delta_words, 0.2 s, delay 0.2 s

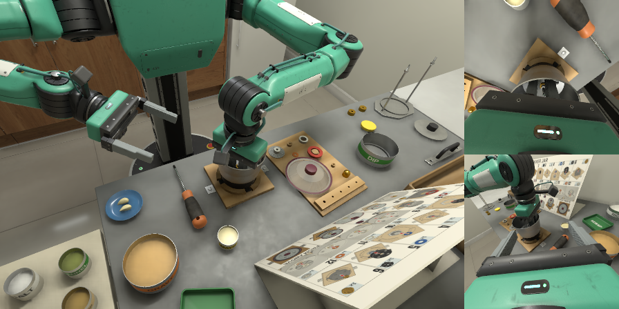R -126 368 381, 94 26 -23, -23 0 -97, 110. L 38 485 386, 1 100 1, -82 0 57, 15. Base. Camera 550, 4 74 67, 100 -6 0

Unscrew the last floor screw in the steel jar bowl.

R right 0 L down 3 tipaway 0 B500500500
